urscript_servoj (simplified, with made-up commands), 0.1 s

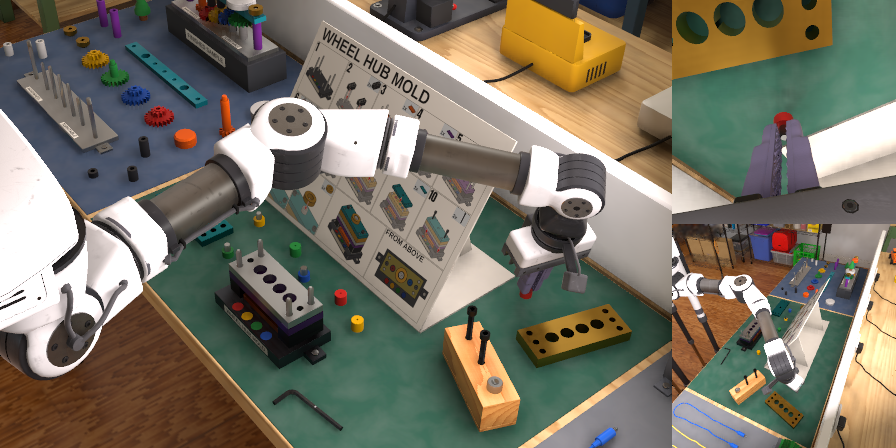R joints -14 97 104 62 90 89 58, 882 -125 926, 7 26 -96, -96 27 0, 7. Torso joints 672. Base. Camera 55 -748 1861, 47 61 -64, 79 -61 0
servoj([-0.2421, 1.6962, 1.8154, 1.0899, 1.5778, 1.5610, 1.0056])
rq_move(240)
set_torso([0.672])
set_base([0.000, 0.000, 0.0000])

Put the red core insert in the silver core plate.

servoj([-0.2726, 1.7603, 1.7794, 1.1848, 1.5363, 1.6190, 0.9422])
rq_move(254)
set_base([0.000, 0.000, -0.0003])
